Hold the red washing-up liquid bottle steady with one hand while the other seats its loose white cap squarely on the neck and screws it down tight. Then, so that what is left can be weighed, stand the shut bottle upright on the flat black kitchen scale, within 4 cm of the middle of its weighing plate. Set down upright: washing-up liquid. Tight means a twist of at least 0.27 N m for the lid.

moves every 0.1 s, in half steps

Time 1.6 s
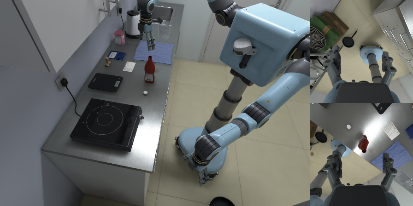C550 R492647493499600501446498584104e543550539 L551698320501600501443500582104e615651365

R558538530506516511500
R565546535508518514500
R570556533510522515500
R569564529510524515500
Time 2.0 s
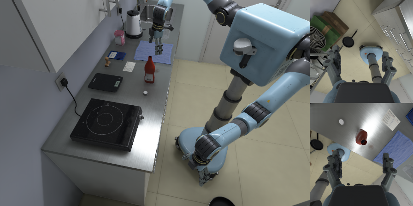C550 R506657500489599508460488591104e546566558 L551698320501600501443500582104e615651365

R556562522507520515500
R543556514504516515500e514670553 L500500500
R536552510504516515500e521672532
R531554506503516516500e516608513
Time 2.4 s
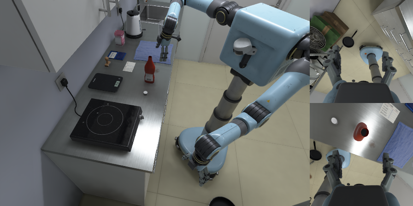C550 R515670503480597513474482595104e550601570 L551698320501600500443500582104e615650365

R526560507501514517500e515566506
R522562505499512518500
R517566499496514524500
R512570496495516529500
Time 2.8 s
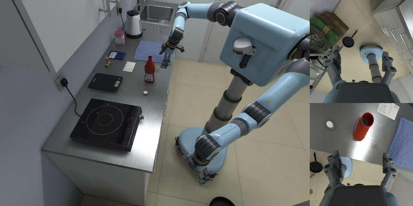C550 R518684503466593514486480597104e558624572 L551698320501600500443500582104e615650365

R509564492494516533500
R505554491495514535500
R502540490495512535500
R502530493495510535500
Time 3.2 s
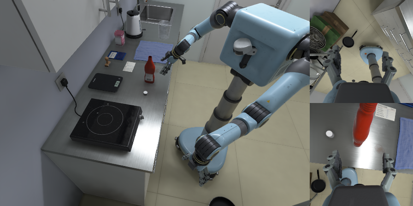C550 R519695501445583515501483599104e584659563 L551698320501600500443500582104e615651365

R501520494496510537500
R501512494497510538500
R501504492499508537500
R501500494499508537500
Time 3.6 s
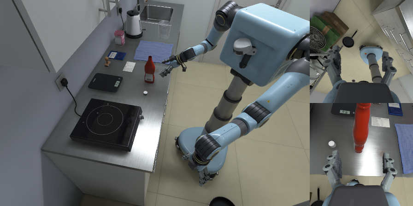C550 R519697499427566517512488598104e610672550 L551698320501600500443500582104e615650365

R501494494499508537500
R501490494499508537500
R502488493499508537500
R502486490499506537500
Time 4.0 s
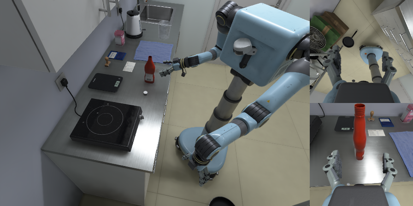C550 R519695498413545522522494597104e629675537 L551698320501600500443500582104e615650365

R502486490500506536500
R502486490501506533500
R502486490501504527500
R504488492499504521500
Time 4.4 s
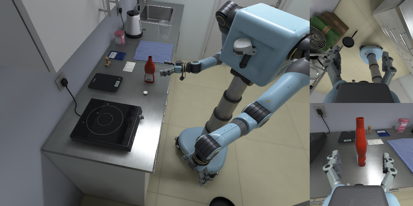C550 R520692496407525526527499596104e639675526 L551698320501600500443500582104e615651365

R502492496500502513500
hold
R500498500501500502500
hold
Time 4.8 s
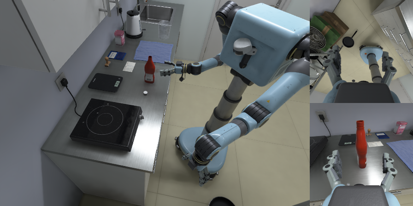C550 R520691495406521527528500596104e641675523 L551698320501600500443500582104e615651365

hold
R478506508
R452514513
R431520520
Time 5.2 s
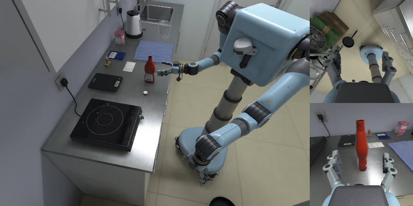C550 R513693497406521527528500596104e634677527 L551698320501600500443500582104e615651365

R422524522499498498500
R424522520
R433520518
R444518514500500500500
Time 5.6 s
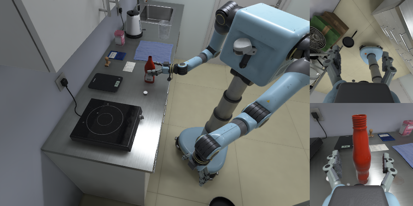C550 R497698502406521526527500596104e615678537 L551698320501600500443500582104e615651365

R458512511
R479506506
hold
R503500500
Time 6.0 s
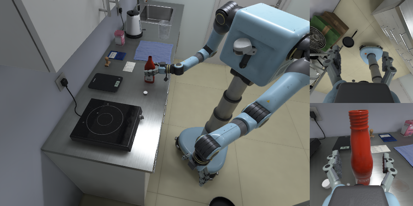C550 R493699503406521526527500596104e609678538 L551698320501600500443500582104e615651365

hold
R502500499500498500468
R507502497500490500500
R515504493500484500500
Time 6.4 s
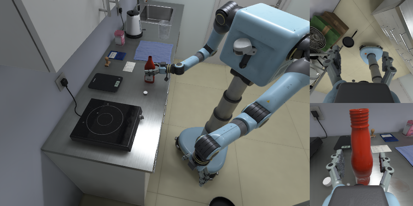C550 R494700503405521522523500597084e610678540 L551698320501600500443500582104e615651365

R512502496500488500500
hold
R500500500
hold
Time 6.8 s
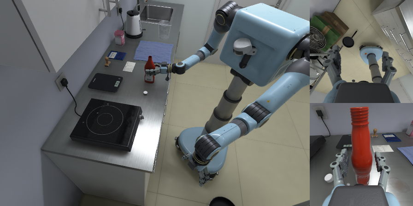C550 R495700502404521519519500598072e611676542 L551698320501600500443500582104e615651365

R503500500500500500460
R501500502500500500460
R500500500500500500460
R500498500500500500460
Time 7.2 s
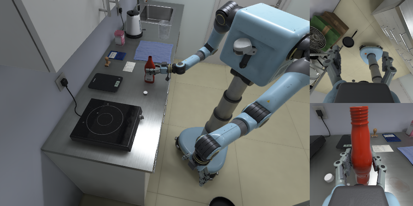C550 R495700502404521519519500598047e611676542 L551698320501600500443500582104e615651365

R500498500500500500460
R500498500500500500490
R500496500500500500490
R500480500500500500490
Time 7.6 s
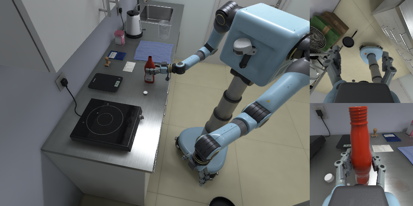C550 R495700502404521519519500598047e611676542 L551698320501600500443500582104e615651365

R502460496
R504446479498492501500
R503442459500482503500
R503448436501472502500
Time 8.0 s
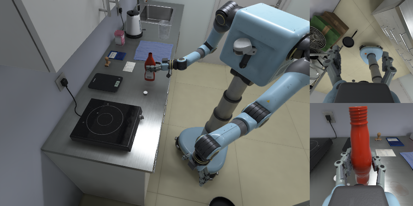C550 R496689496403521510510500599047e610675545 L551698320501600500443500582104e615650365

R503458421501464502500
R505464414500462503500
R505466411498460501500
R507468410500460500500 L497498505502506506500
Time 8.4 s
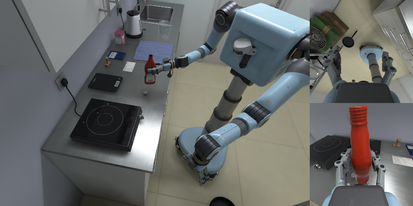C550 R496682478404521483483500599047e609676543 L551698320500600501444500583104e615651365

R508468408501460502500 L489496512503512513500
R510470410500460503500 L483494517504518517500
R511472412498460501500 L481494521505522522500
R511474412500460500500 L478494523504524525500
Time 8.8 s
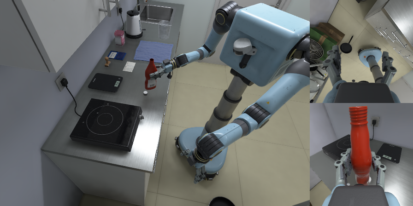C550 R498677459412520457456500590047e606678539 L547697324487599504457490590104e618654366

R512476413500460500500 L476492524506524526500
R513478415500460500500 L477492526506526526500
R513482417500460500500 L479492528506526526500
R513484420500460500500 L477490529506526526500
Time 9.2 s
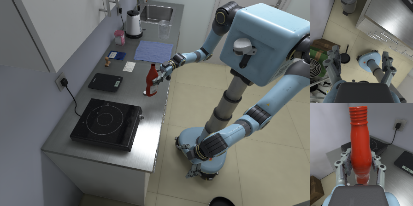C550 R500673440428521434433500574047e600681532 L542695330470595512477480595104e622659368

R512486423500460500500 L479490528506526526500
R514488425500460500500 L480490529506526526500
R515492426500460500500 L480490529506524526500
R515494429500460500500 L481490531506524526500
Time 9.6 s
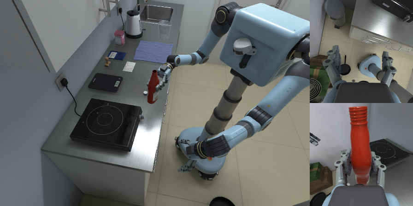C550 R503672424449520416415500552047e592683523 L537693336456587523500474597104e625661368

R513496430500460500500 L481488531506526526500
R513498433500460500500 L481488531506526526500
R513500436500460500500 L482490532506524526500
R514500437502460499500 L484488534504524527500
